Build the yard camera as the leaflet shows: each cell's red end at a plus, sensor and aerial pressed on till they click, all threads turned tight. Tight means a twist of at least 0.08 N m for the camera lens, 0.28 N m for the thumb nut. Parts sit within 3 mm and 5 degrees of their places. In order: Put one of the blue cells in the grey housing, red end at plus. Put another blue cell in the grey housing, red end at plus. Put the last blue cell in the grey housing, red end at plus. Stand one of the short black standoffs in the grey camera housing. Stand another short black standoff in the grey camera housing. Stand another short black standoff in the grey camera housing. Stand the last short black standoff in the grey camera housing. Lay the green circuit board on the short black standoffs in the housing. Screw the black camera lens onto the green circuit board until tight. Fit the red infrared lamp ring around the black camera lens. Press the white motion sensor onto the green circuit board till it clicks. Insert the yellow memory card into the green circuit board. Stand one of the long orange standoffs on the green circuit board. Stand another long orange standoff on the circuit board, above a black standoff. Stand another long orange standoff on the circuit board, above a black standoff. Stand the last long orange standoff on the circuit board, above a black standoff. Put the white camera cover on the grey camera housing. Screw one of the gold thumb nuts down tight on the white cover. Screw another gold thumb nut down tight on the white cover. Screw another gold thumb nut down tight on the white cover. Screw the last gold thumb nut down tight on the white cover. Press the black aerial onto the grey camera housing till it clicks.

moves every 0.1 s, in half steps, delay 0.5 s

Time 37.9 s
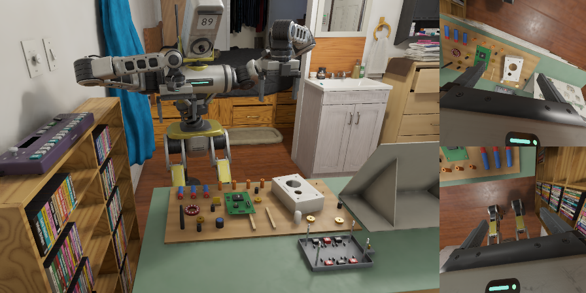C524 R462585496500600500403500477110e391540491 L550563487500600500597500523110e583520550

hold
R500494500 L500494500
R500482500e500482500 L500482500e500482500
R500466500e500464500 L500466500e500464500
R500452500e500454500 L500452500e500454500
R500446500e502452501 L500446500e498454499
R500450500e500454500 L500450500e498456499
R500456500e500458500 L500456500e500458500
R500460500e500460500 L500462500e500458500
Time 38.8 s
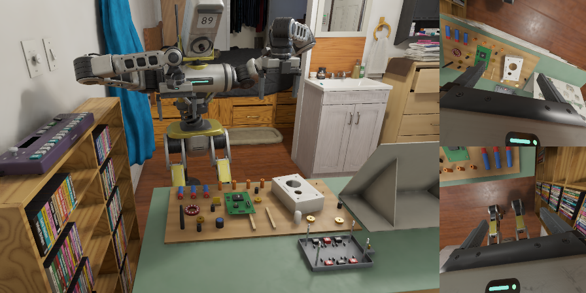C524 R462581496500600500403500477110e391536491 L550559487500600500597500523110e583516550

R500466500e498462499 L500468500e502460501
R500480500e498470499 L500480500e503468499
hold
L500500500
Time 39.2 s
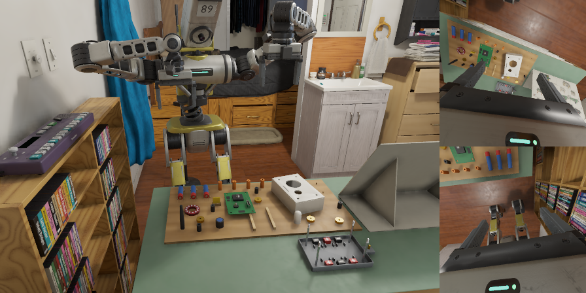C524 R462570496500600500403500476110e391526491 L550548487500600500597500523110e583506550

hold
hold
hold
B500500502
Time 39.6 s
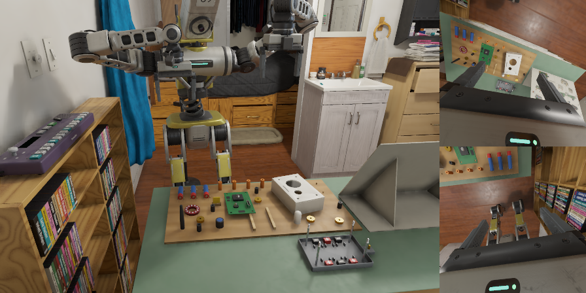C524 R462565496500600500403500477110e391520491 L550543487500600500597500523110e583500550

R500500500 B500500508
B500500517
B500500527
L502500501 B499500537
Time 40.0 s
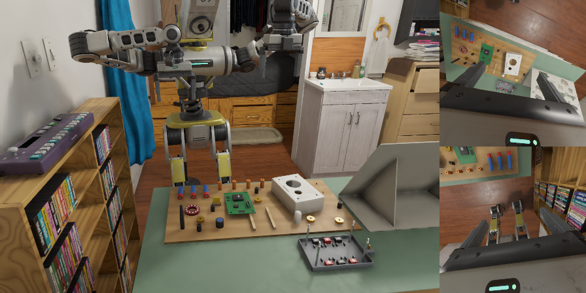C524 R462565496500600500403500477110e391520491 L550543487500600500597500523110e583500550

B499500545
R502500501 B499500552
L502500501 B499500559
B499500565
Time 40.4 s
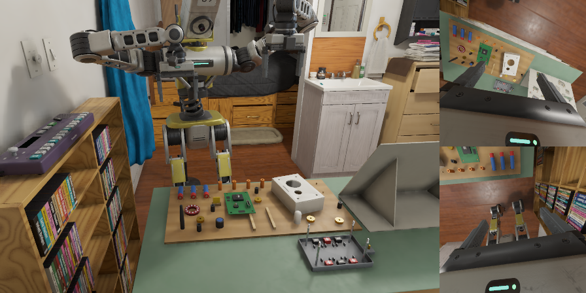C524 R466565496500600500404500472110e395520487 L555543490500600500596500528110e584500555

B499500571
B499500575
B499500579
R502498501 B499500581
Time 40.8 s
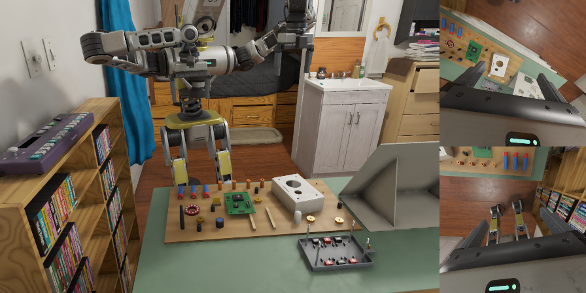C524 R477565496500600500408500460110e406520480 L566543502500600500592500540110e587500568

B499500582
R500500500 B499500582
B499500581
B499499579
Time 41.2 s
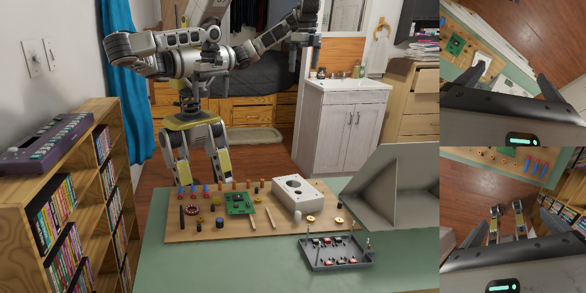C524 R498565500500600500421500439110e435520466 L582543528500600500579500561110e586500599

B499499576
B499500572
B499500567
B499500561
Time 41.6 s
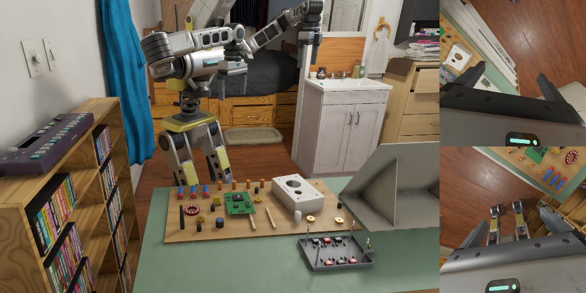C524 R517565510500600500438500421110e464520461 L592543557500600500562500579110e578500627

B499500554
B500500546
B500500538
B500500529
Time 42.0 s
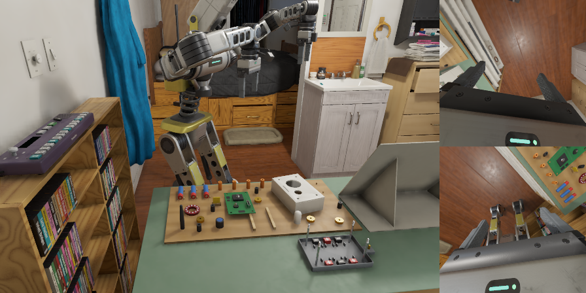C524 R531565521500600500457500410110e490520462 L594543584500600500543500590110e565500649

R498500499 B500500520
B500500511
R499500497 L500500496 B503500504
B514500502
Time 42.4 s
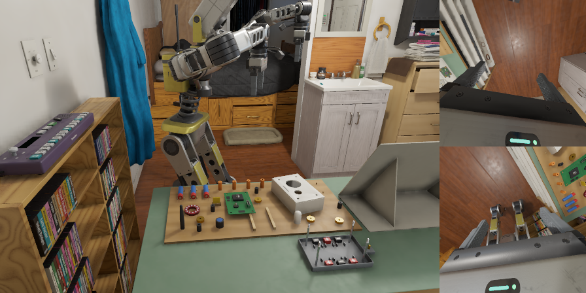C524 R539565530500600500470500405110e507520466 L592543601500600500530500595110e554500662

L501500498 B529500504
B544500507
B554501509
B558501510
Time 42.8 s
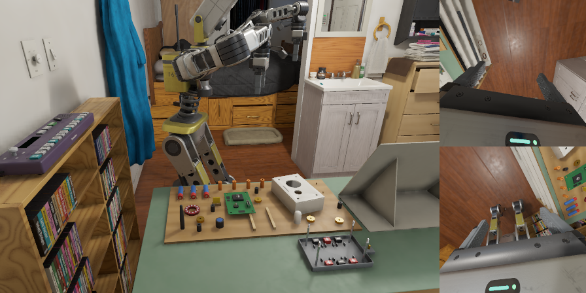C524 R541565533500600500474500403110e511520468 L591543606500600500526500597110e551500665

B557501510
L500500500 B552500509
B542500507
B529500504
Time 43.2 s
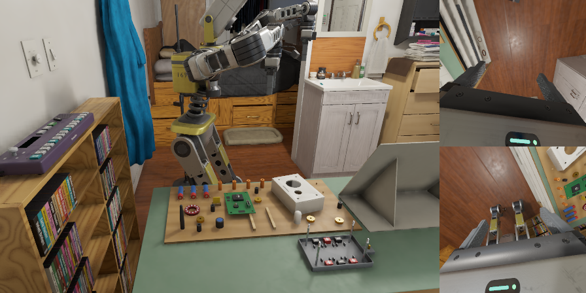C524 R558565530500600500476500403110e530520464 L607543603500600500524500597110e566500662

B513500502
B502500499
B498500493
B499500487
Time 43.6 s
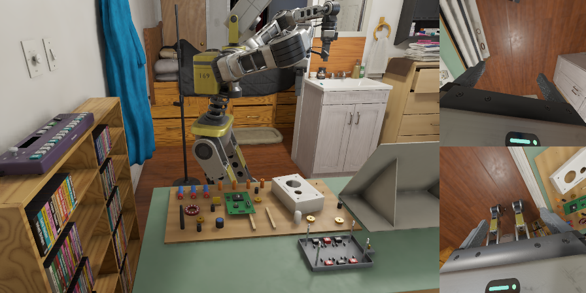C524 R582565526500600500478500402110e555520460 L629544601500600500522500598110e586500659

B501500481
B502500476
B502500471
B502500465
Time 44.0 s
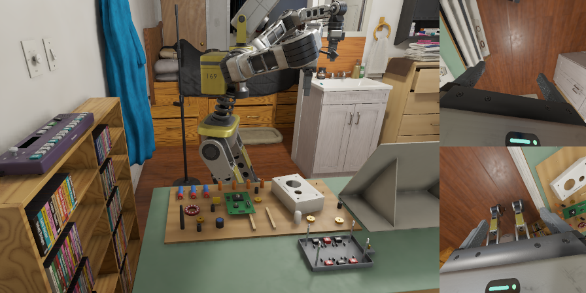C524 R585565526500600500478500402110e559520460 L632543601500600500522500598110e589500658

L501500498 B502500460
B502500455
R498500499 B502500450
L498500499 B502500445
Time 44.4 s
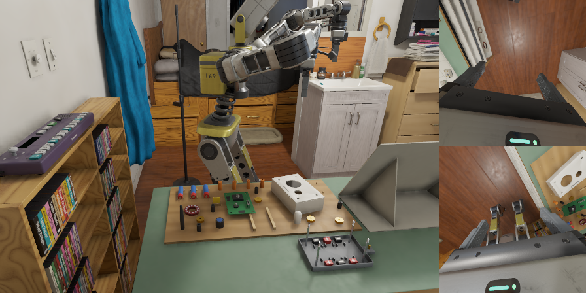C524 R581565521500600500471500404110e550520456 L634543592500600500529500596110e596500652

B502500440
B502500436
B503500433
B503500430
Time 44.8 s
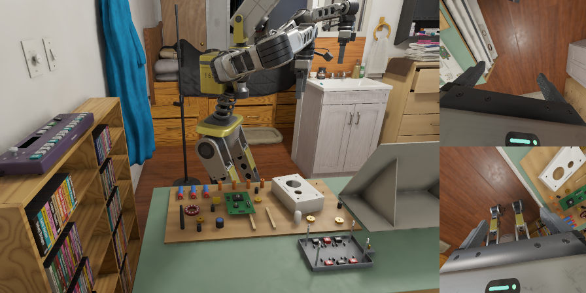C524 R575565512500600500459500409110e535520452 L636543575500600500541500591110e606500640

B503500426
B503499423
R498500499 B503499421
L499500497 B503500419
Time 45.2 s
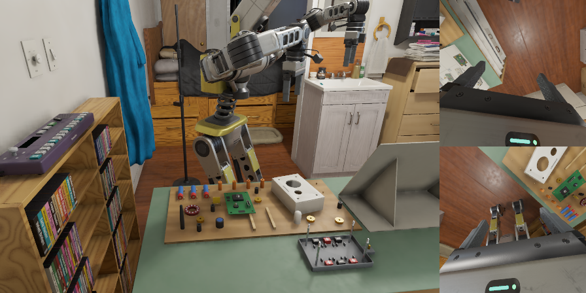C524 R563565501500600500442500418110e513520450 L635543552500600500558500582110e618500621

B503500416
B503500415
B503500414
B504500414
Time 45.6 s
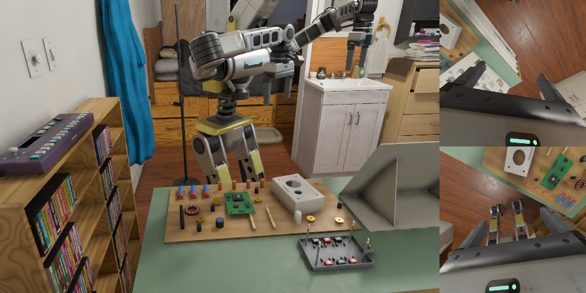C524 R546565491500600500425500433110e486520453 L629543524500600500575500566110e628500595

B504500413
B503500413
B503499414
B503499415
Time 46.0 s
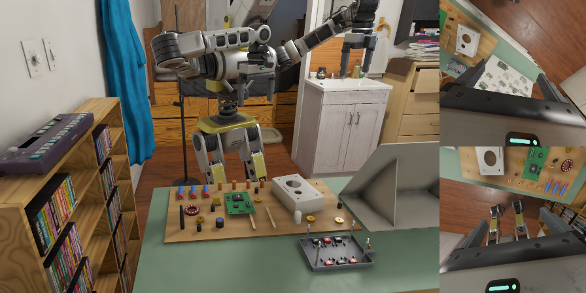C524 R526565484500600500411500454110e458520463 L614543495500600500589500545110e631500565

B503500416
B503500417
B503500420
B503500422
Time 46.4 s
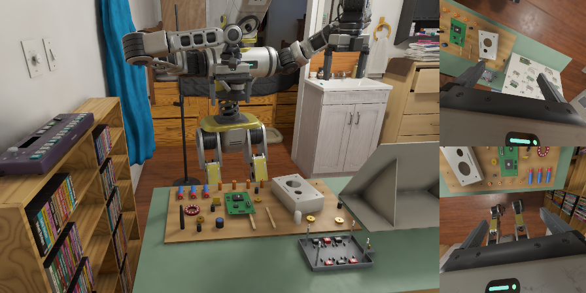C524 R507565483500600500403500476110e439520475 L595543474500600500597500524110e629500541

B503500425
B503500428
B503500431
L502500501 B503500435
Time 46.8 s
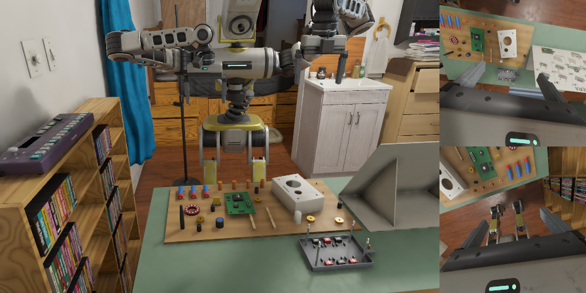C524 R484565488500600500400500504110e414520502 L566543455500600500600500496110e615500506

B502500439
B502500443
B502500448
R501500498 B502500453
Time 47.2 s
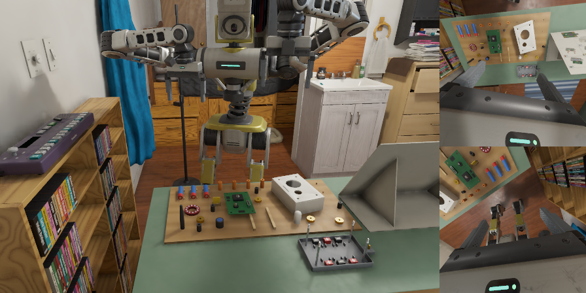C524 R468565496500600500403500525110e402520525 L540543445500600500597500475110e599500485

B502499458
B502500462
B501500468
L503500499 B501500473
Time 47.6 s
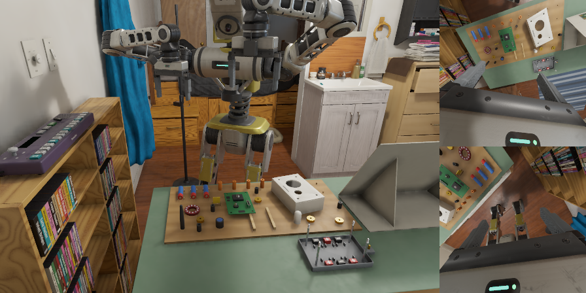C524 R456565504500600500409500542110e397520545 L519543442500600500591500458110e584500472

B501500479
B501500485
R501500498 L501500498 B500500491
hold
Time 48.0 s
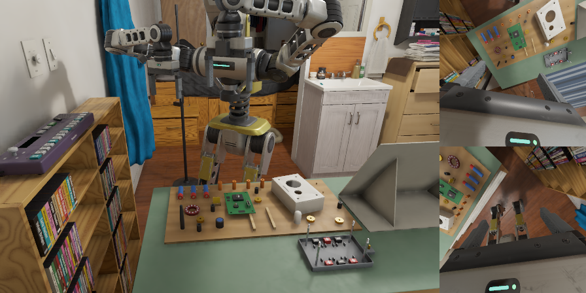C524 R449565511500600500415500552110e395520558 L505543442500600500585500448110e573500464

hold
hold
L500500500
hold
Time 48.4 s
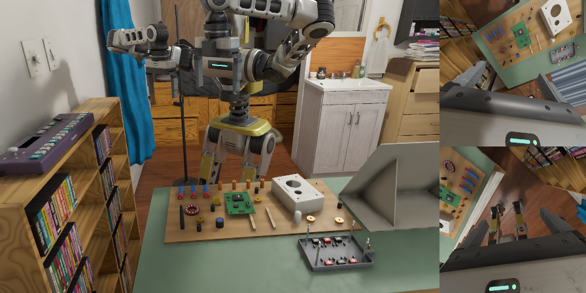C524 R447565514500600500417500556110e395520563 L499543443500600500583500444110e568500461

hold
B501500495
B503500483
B504500471
B505500470
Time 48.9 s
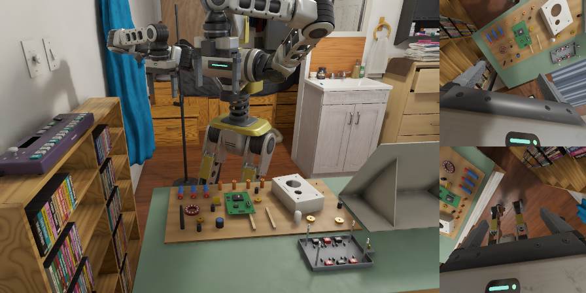C524 R447565514500600500417500556110e395520563 L499543443500600500583500444110e568500461

L497500501 B503500481
L501500498
hold
hold
hold
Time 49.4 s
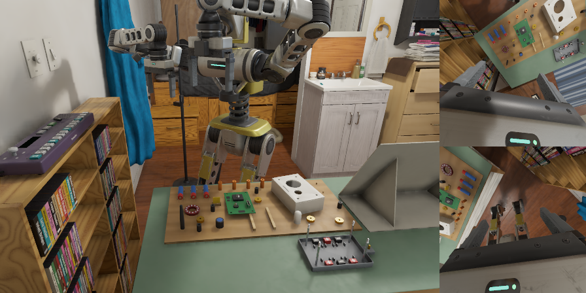C524 R443565517500600500421500561110e394520570 L491543443500600500579500439110e560500456

L498514503500496500497
L497532508500492500487
L494562513500484500500
L488586519500478500476
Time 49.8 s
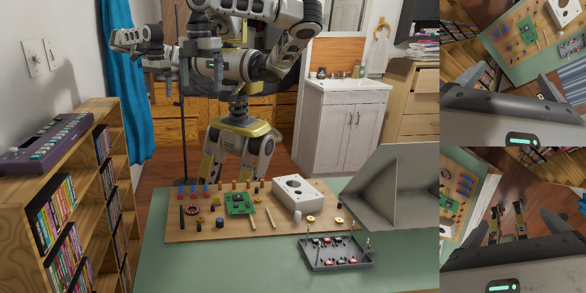C524 R442565518500600500422500562110e394520571 L489543443500600500578500438110e559500456

L486604522500474500500e491520487
L485612526500472500486e487520487
L487614527500470500500e481524485
L485614526500470500489e472528484
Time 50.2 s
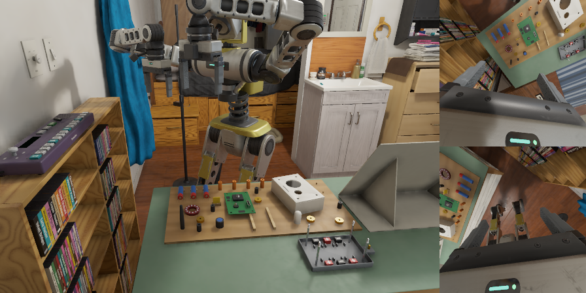C524 R442565518500600500422500562110e394520571 L488548444500600500581500441110e559502455

L485614526500470500500e466528486
L485614526501470503489e463536483
L485614526501472503500e464556479
L485614526500472500489e460560481
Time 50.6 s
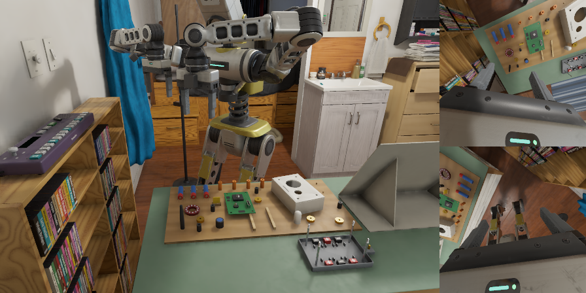C524 R442565518500600500422500562110e394520571 L485571449500600500591500458075e556507451

L488614526500470500500e457560486
L487610525499470502492e461572487
L488604523499474502500
L490594520500478500500
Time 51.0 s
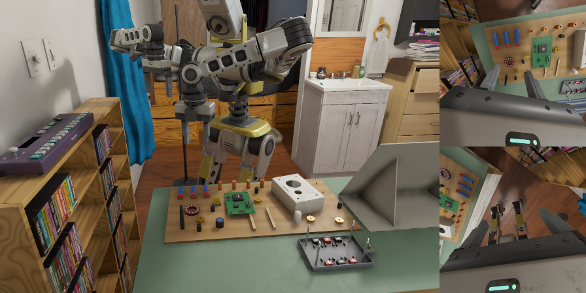C524 R442565518500600500422500562110e394520571 L482595454500600500598500480053e548516448

L493570515500486500500e479550499
L496544507499492502500e497544498
L497520501e507526497
L500506500500498500497e500508500
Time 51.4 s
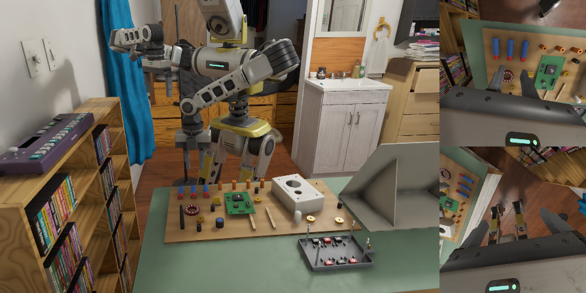C524 R442565518500600500422500562110e394520571 L479620460500600500600500501034e539530445

L500498500500500500497
hold
hold
hold
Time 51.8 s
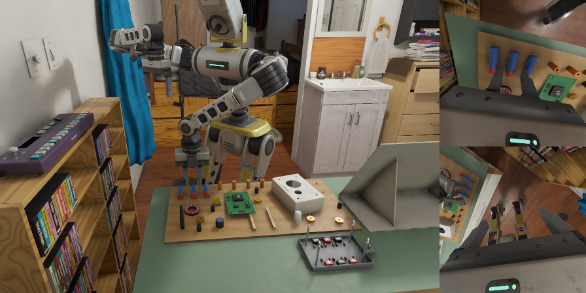C524 R442565518500600500422500562110e394520571 L478633463500600500599500511034e536539445

hold
hold
L498516499
L497530501
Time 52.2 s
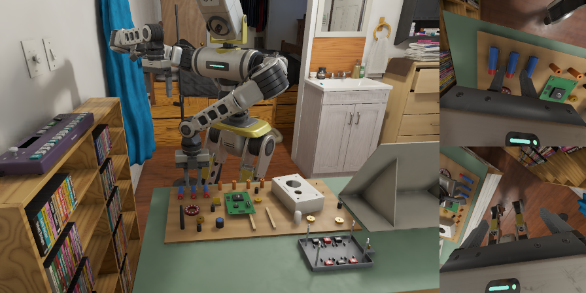C524 R442565518500600500422500562110e394520571 L478633463500600500599500511031e536539445

L497534501
L498530499
L500520500
L500510500
hold
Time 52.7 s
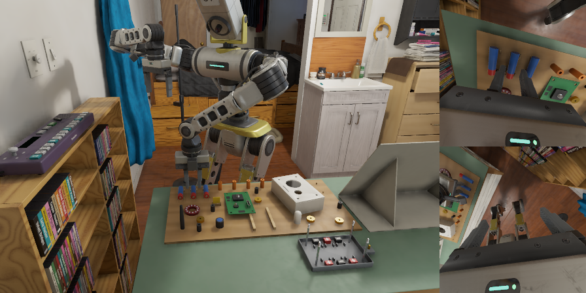C524 R442565518500600500422500562110e394520571 L478635462500600500599500511031e535540445

hold
L500500500500500500480
hold
hold
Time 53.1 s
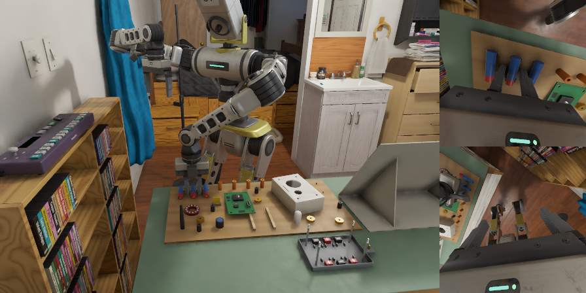C524 R442565518500600500422500562110e394520571 L477641462500600500599500511031e533544445

hold
L500498500500500500493
L500498500500500500504
L500500500
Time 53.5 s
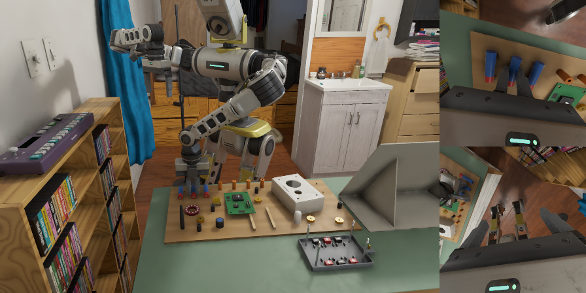C524 R442565518500600500422500562110e394520571 L477641462500600500599500511017e533544445

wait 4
L500482500
L504462498500498500500
L521442485500480500500
L544434469500460500500
L569448452500438500500
L586472441500422500500
L594486435501414498500e617508504
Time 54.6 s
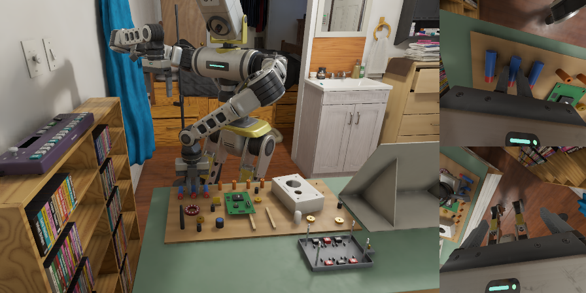C524 R442565518500600500422500562110e394520571 L477639462500600500599500511017e535542445

L597490431501412498500e616510513
L598492432500412500500e603504521
L595492433498412499500e593504526
L595490433498412499500e591516532
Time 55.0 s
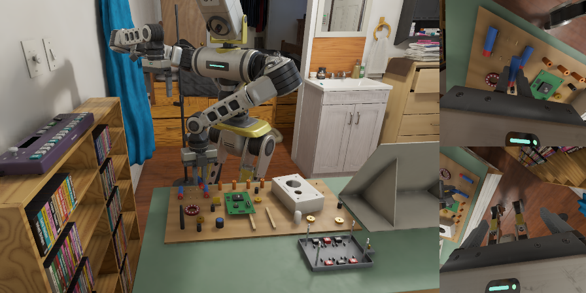C524 R442565518500600500422500562110e394520571 L489627455500600500590500544017e553536443

L595490433500414500500
L597492434500414500500
L595490433500412500500
L595490433499412497500
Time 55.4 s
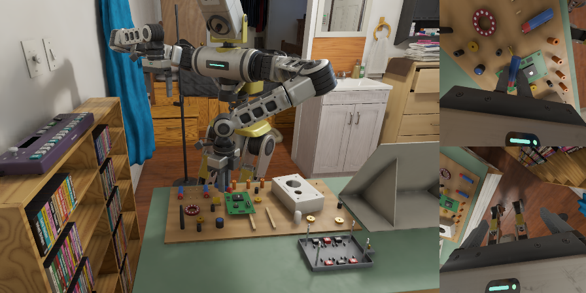C524 R442565518500600500422500562110e394520571 L509625440499600500544500590017e576537448

L597490431499414497500
L595490433500414500500
L597492434500412500500
L597492434498412499500
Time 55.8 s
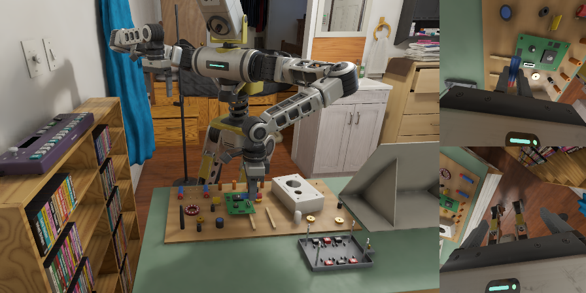C524 R442565518500600500422500562110e394520571 L530623426499600500480500598017e592540456

L595492433498414499500
L592496435498416499500
L583508442500424500500e482498484
L554538461501450498500e473500475
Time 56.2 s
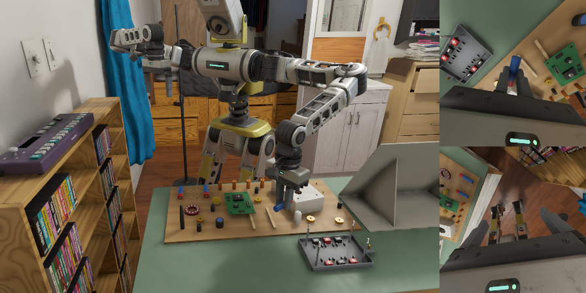C524 R442565518500600500422500562110e394520571 L551621412499600500424499565017e599542461

L527566480499476497500e467510477
L507566493e475516484
L503548499e481510488
L500524500e490508494
